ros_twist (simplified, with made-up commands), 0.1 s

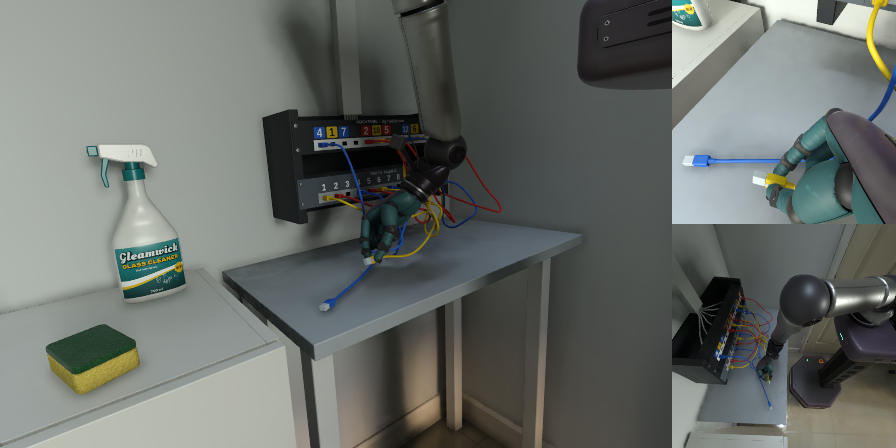R 450 189 836, -30 54 -79, 95 21 -22, 0, tips 15 36 124, 16 56 125, 7 45 62, -10 43 56, -22 42 51. Base. Camera -40 586 1031, 82 -53 -20, -56 -83 -8

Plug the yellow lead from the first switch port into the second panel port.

twist: {linear: {x: 0.023, y: -0.028, z: 0.128}, angular: {x: 0.24, y: -0.10, z: -0.71}}
gripper: {position: 0.000}
thumb: {thumb_x: 0.000, thumb_y: 0.000, thumb_z: 0.000}
index: {index_x: 0.000, index_y: 0.000, index_z: 0.000}
middle: {middle_x: 0.000, middle_y: 0.000, middle_z: 0.000}
ring: {ring_x: 0.000, ring_y: 0.000, ring_z: 0.000}
little: {little_x: 0.000, little_y: 0.000, little_z: 0.000}
cmd_vel: {linear: {x: 0.000, y: 0.000}, angular: {z: 0.00}}
